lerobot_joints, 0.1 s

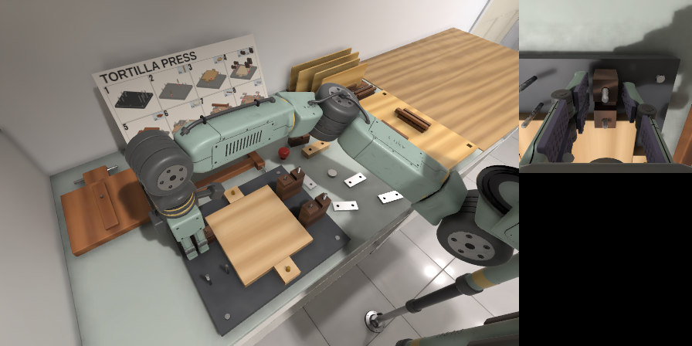R joints -13 106 -82 82 105 -100 8, 541 468 940, 0 0 -100, 100 0 0, 38. Torso joints 597. Base. Camera 283 487 1444, 51 -37 -78, -56 -83 3
{"j1.pos": -13.1, "j2.pos": 105.6, "j3.pos": -82.0, "j4.pos": 82.2, "j5.pos": 104.7, "j6.pos": -99.5, "j7.pos": 7.9, "grip.pos": 32, "t1.pos": 596.8, "forward.pos": 0.0, "left.pos": 0.0, "turn_left.pos": 0.0}

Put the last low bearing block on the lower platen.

{"j1.pos": -13.3, "j2.pos": 106.2, "j3.pos": -81.3, "j4.pos": 81.5, "j5.pos": 105.1, "j6.pos": -100.4, "j7.pos": 7.7, "grip.pos": 32, "t1.pos": 596.9, "forward.pos": -0.1, "left.pos": 0.1, "turn_left.pos": 0.0}
